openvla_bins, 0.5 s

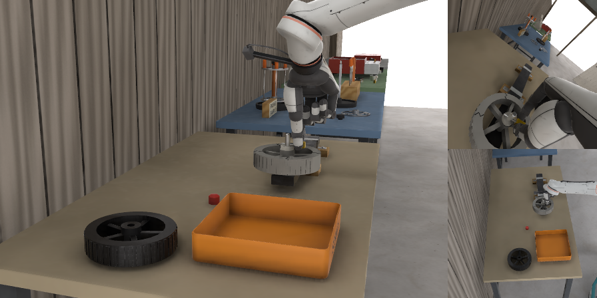R 173 -20 1203, 0 97 24, 30 -23 92, 0, tips 22 54 175, 23 81 178, 9 62 97, -14 57 86, -30 57 78. Camera 382, 0 -97 -24

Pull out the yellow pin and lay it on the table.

145 129 123 128 128 128 0 128 128 129 128 128 128 128 129 123 127 129 125 127 129 124
